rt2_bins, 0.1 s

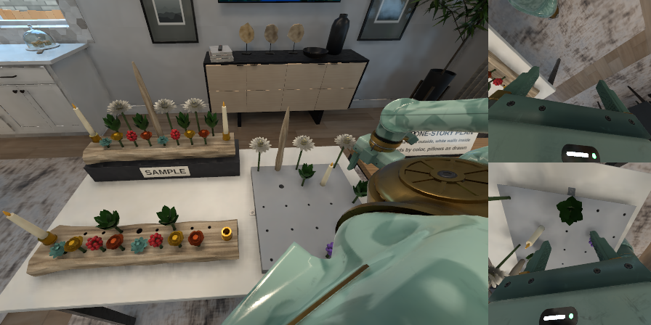R 141 -600 160, 0 1 -100, -94 33 0, 76. L 326 424 309, 0 0 -100, 0 100 0, 110. Base. Head -43 44. Camera 106 -56 605, 52 -49 -70, -68 -73 0

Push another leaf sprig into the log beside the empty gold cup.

0 123 120 125 128 129 128 79 128 128 128 128 128 128 0 128 128 128 128 128
